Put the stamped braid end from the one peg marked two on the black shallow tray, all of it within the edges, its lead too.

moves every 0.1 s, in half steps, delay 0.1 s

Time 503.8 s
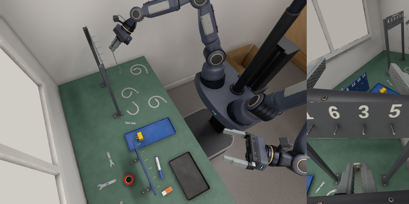C560 R444679435435564458446499584012e557621468 L565656298405507529530530591110e657614339

R568522412500486498500
R568520414500486498500
R567520416500488500500
R570522412500488500500
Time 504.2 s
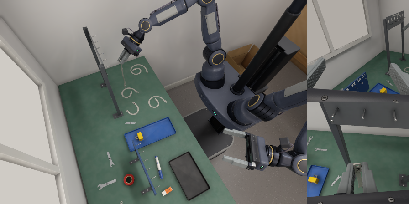C560 R458684416440565453437499578012e562619467 L565656298405507529530530591110e657614339

R565520416502486498500
R565520416502486498500
R568520414500486500500e497498490
R568520414500486500500e495498486
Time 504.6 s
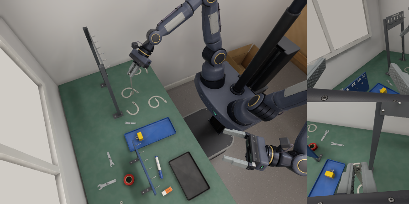C560 R472689397445565448430499572012e564617464 L565656298405507529530530591110e657614339

R567520416500488498500
R570522412500486498500
R568522414500486498500e501492450
R565522416500488498500e506490438
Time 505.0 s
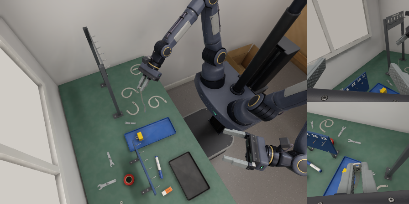C560 R486694378451566443423499564012e563617459 L565656298405507529530530591110e657614339

R568520414500488500500e510490435
R567520416500486500500e512494433
R570520414502486500500e512496431
R567520416502486500500e512500433
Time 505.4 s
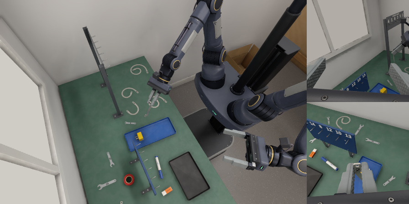C560 R500699359458567439418500557012e565615445 L565656298405507529530530591110e657614339

R567520416500488500500
R565520416500488500500
R567520416500486498500
R567520416500486498500
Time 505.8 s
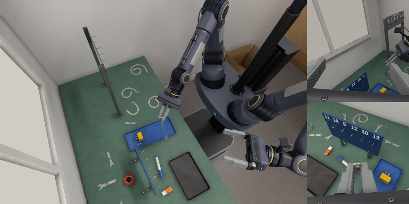C560 R514704340463567436413499549012e568615430 L565656298405507529530530591110e657614339

R567520416500486500500
R567520418500488500500
R563518422500488498500
R557516429500488498500
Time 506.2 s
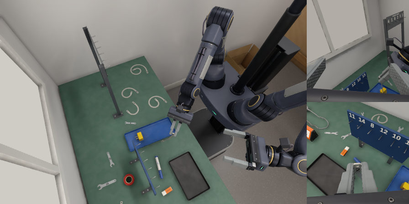C560 R527709322470568433408499540012e572619415 L565656297405507529530530591110e657614339

R548514443498490500500
R539512454498492500500
R534508462500494500500
R526506472500496500500
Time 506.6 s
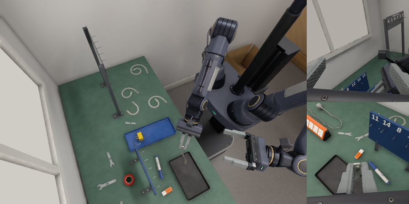C560 R538712308476568431406500533012e575623405 L565656297405507529530530591110e657614339

R517504483500496500500
R508500495
R502498500
hold
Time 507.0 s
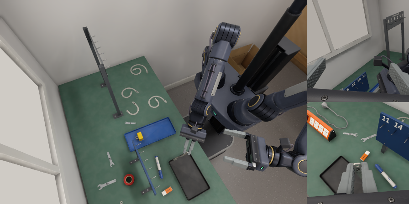C560 R542713303478569431405500530012e577624401 L565656297405507529530530591110e657614339

hold
hold
hold
R500498504
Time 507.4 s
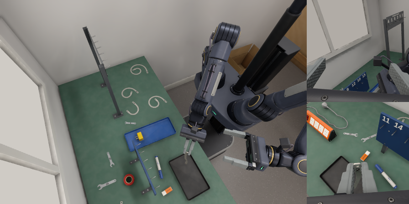C560 R542713303478569431405500530012e577624401 L565656297405507529530530591110e657614339

R498498506
hold
hold
hold
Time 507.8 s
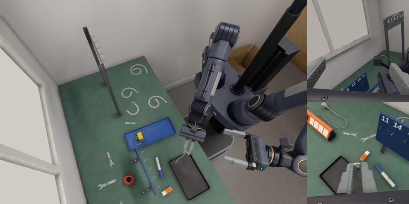C560 R541713303478569431405500530012e576624401 L565656297405507529530530591110e657614339

hold
hold
hold
hold
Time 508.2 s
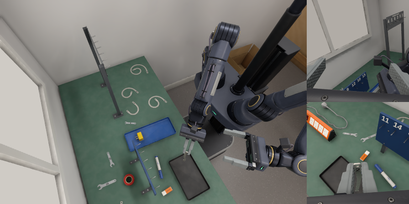C560 R541713303478569431405500530012e576624401 L565656297405507529530530591110e657614339

hold
hold
hold
hold
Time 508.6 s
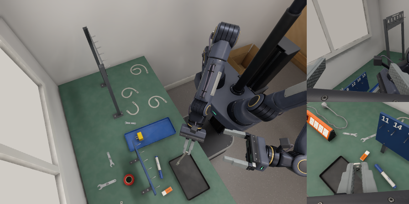C560 R541713303478569431405500530012e576624401 L565656297405507529530530591110e657614339

hold
hold
hold
hold
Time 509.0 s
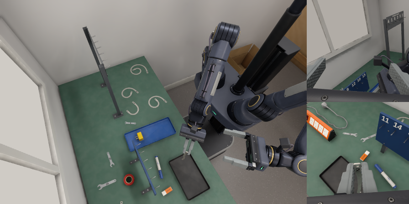C560 R541713303478569431405500530012e576624401 L565656297405507529530530591110e657614339

hold
hold
hold
hold
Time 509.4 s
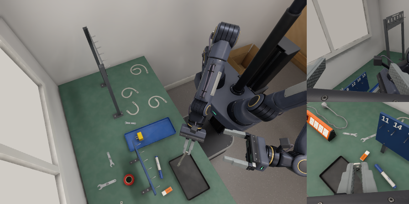C560 R541713303478569431405500530012e576624401 L565656297405507529530530591110e657614339

hold
hold
hold
hold
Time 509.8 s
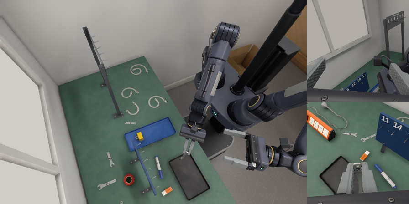C560 R541713303478569431405500530012e576624401 L565656297405507529530530591110e657614339

hold
hold
hold
hold
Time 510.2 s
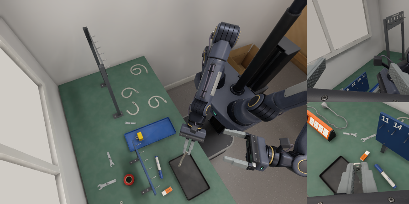C560 R541713303478569431405500530012e576624401 L565656297405507529530530591110e657614339

hold
hold
hold
hold
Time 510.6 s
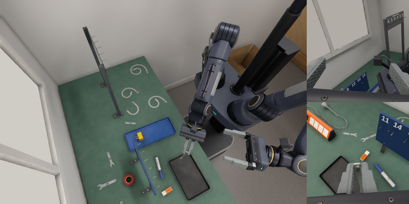C560 R541713303478569431405500530012e576624401 L565656297405507529530530591110e657614339

hold
hold
hold
hold
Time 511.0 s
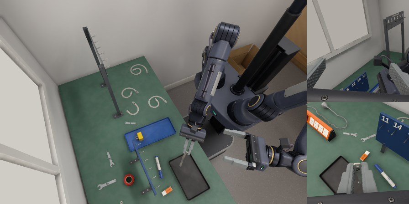C560 R541713303478569431405500530012e576624401 L565656297405507529530530591110e657614339

hold
hold
hold
hold
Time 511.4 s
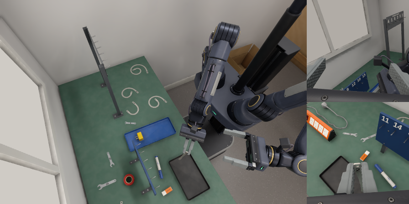C560 R541713303478569431405500530012e576624401 L565656297405507529530530591110e657614339

hold
hold
hold
hold
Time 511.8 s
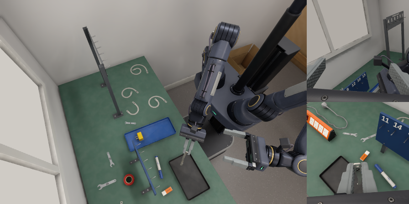C560 R541713303478569431405500530012e576624401 L565656297405507529530530591110e657614339

hold
hold
hold
hold
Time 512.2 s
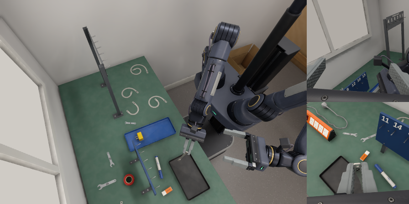C560 R541713303478569431405500530012e576624401 L565656297405507529530530591110e657614339

hold
hold
hold
hold
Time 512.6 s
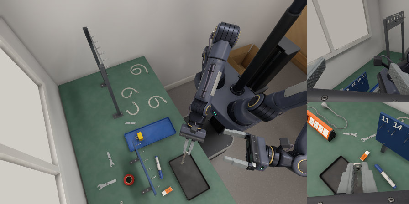C560 R541713303478569431405500530012e576624401 L565656297405507529530530591110e657614339

hold
hold
hold
hold
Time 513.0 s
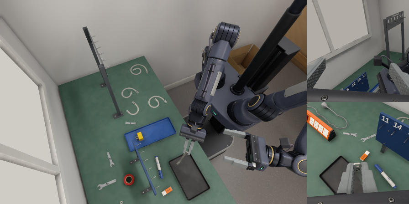C560 R541713303478569431405500530012e576624401 L565656297405507529530530591110e657614339

hold
hold
hold
hold
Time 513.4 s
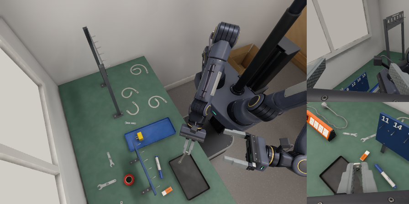C560 R541713303478569431405500530012e576624401 L565656297405507529530530591110e657614339

hold
hold
hold
hold
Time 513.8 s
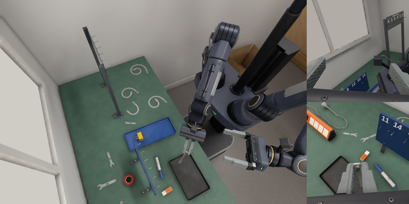C560 R541713303478569431405500530012e576624401 L565656297405507529530530591110e657614339

hold
R500514500500494500500
R500532498500488500500
R498552498500480500500
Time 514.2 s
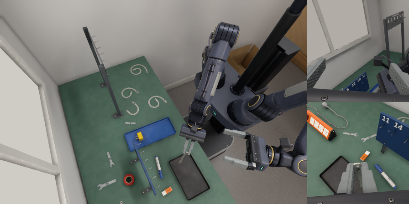C560 R541714303479569430404500529012e574625401 L565656297405507529530530591110e657614339

R498564498498474500500
R500568502498474500500
R507570510498478500500
R520564525500486500500
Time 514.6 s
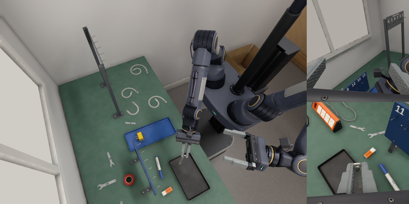C560 R541728302490569428401500513012e554634401 L565656297405507529530530591110e657614339

R530558538
R540556537502500498500
R546558529504500498500
R551556513504500500500
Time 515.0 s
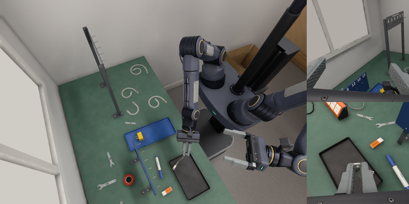C560 R546741308495569428400500507012e544641401 L565656298405507529530530591110e657614339

R554554499504500500500e527524450
R551554485506500500500e536528442
R546552473506500500500e538534440
R536554462504500500500e540540440
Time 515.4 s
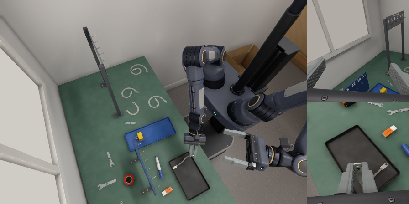C560 R557754308495572430400500507012e548647391 L565656297405507529530530591110e657614339

R529554456504500498500e542544443
R521552453506500498500e539546448
R515552451506500500500
R511554449506500500500
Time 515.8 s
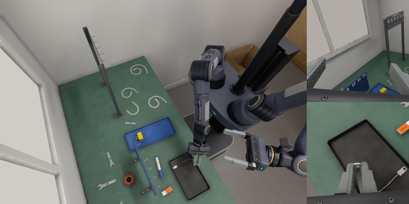C560 R564766298496575434400500507012e557656379 L565656297405507529530530591110e657614339

R507552448506500500500
R505544454506500500500
R502536462504500500500
R500530470502500500500
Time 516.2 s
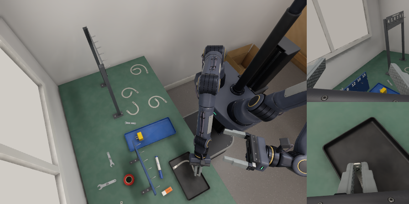C560 R565777287496578438400500507012e567668369 L565656297405507529530530591110e657614339

R500528474502500500500
R500522476504500500500
R499516482
R501508492
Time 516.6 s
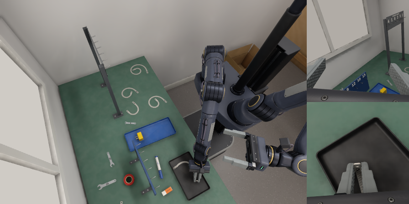C560 R565784280496580440400500507012e573676365 L565656297405507529530530591110e657614339

hold
hold
R500498502
hold
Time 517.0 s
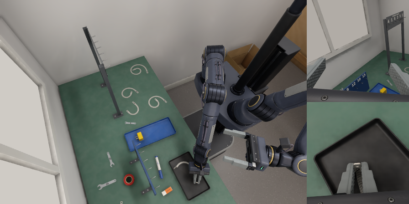C560 R565785279496580440400500507012e574678364 L565656298405507529530530591110e657614339

hold
R500498502500502500521
hold
R502498502500500500500
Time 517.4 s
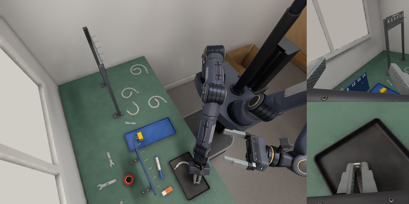C560 R565785279496580440400500507012e575678364 L565656297405507529530530591110e657614339

hold
hold
hold
R500498502500500500503
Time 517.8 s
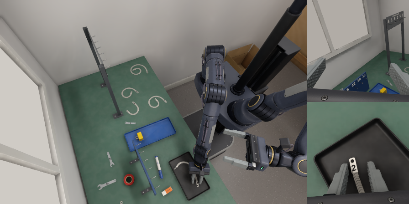C560 R565785279496580440400500507033e575678364 L565656297405507529530530591110e657614339

R500488506
R501476512500500500504
R503462518498500500500
R503454522498500500511
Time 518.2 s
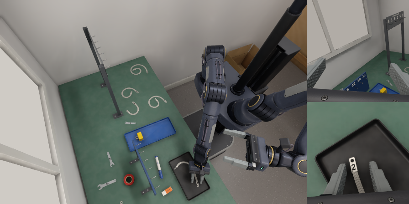C560 R565783280496580440400500507040e575676365 L565656297405507529530530591110e657614339

R500442524498500500500
R502430526496500500513
R502420528494500500500
R502416530492500501510
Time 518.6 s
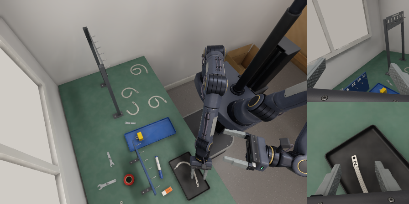C560 R566771284496579438400500507064e572663370 L565656297405507529530530591110e657614339

R502422530494500502500
R502428526494500500504
R503446518496500500500
R501462514496500500500
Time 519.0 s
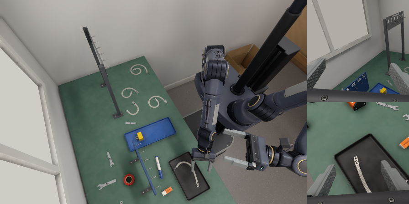C560 R566754290495575434400500507078e569649378 L565656298405507529530530591110e657614339

R501480510
hold
R502498502
hold
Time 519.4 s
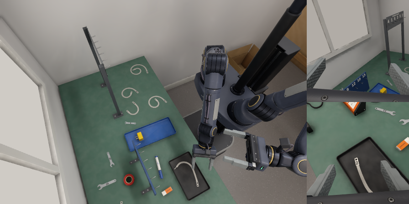C560 R566749292495574433400500507078e569645381 L565656297405507529530530591110e657614339

hold
hold
hold
hold
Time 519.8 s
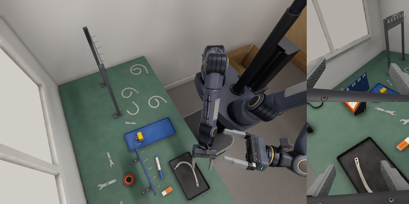C560 R566749292495574433400500507078e569645381 L565656297405507529530530591110e657614339

hold
hold
hold
hold
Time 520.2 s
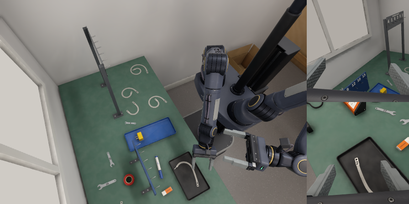C560 R566749292495574433400500507078e569645381 L565656297405507529530530591110e657614339

done
